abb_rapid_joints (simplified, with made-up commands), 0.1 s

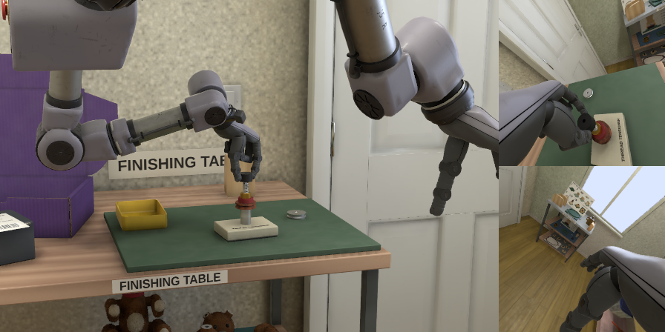R joints -45 118 120 16 -27 104, 486 -386 270, 0 0 -100, 100 0 0, 96, tips 15 -12 123, 26 105 124, 5 106 125, -16 106 122, -40 102 103. L joints -13 19 122 -8 -80 44, 394 395 153, 2 1 -100, -81 -58 -2, 13, tips 12 -26 124, 22 -65 125, 5 -44 64, -12 -41 57, -27 -39 53. Torso joints 787. Base. Camera -79 -1260 524, 27 94 -20, 96 -28 0
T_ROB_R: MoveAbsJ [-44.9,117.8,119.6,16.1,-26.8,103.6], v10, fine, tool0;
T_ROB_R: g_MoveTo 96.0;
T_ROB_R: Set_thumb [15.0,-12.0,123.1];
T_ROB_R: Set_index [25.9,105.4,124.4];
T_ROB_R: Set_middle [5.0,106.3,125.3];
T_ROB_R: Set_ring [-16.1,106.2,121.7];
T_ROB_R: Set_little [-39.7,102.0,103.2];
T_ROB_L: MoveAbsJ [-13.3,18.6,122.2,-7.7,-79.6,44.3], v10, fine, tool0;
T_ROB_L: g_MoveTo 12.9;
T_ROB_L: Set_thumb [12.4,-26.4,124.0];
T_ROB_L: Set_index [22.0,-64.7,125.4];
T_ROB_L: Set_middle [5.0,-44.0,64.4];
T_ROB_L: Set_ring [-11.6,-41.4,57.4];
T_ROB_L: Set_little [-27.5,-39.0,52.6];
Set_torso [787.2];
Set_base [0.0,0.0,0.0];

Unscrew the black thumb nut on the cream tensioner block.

T_ROB_R: MoveAbsJ [-44.9,117.8,119.5,16.1,-26.7,103.5], v10, fine, tool0;
T_ROB_L: MoveAbsJ [-4.7,6.4,114.9,-27.9,-92.3,59.3], v1000, fine, tool0;
T_ROB_L: g_MoveTo 0.0;
T_ROB_L: Set_thumb [17.2,-36.9,121.2];
T_ROB_L: Set_index [21.1,-54.0,122.3];
T_ROB_L: Set_middle [5.0,-45.0,63.0];
T_ROB_L: Set_ring [-11.5,-41.9,56.3];
T_ROB_L: Set_little [-27.4,-39.9,51.0];
Set_base [0.0,0.1,0.0];
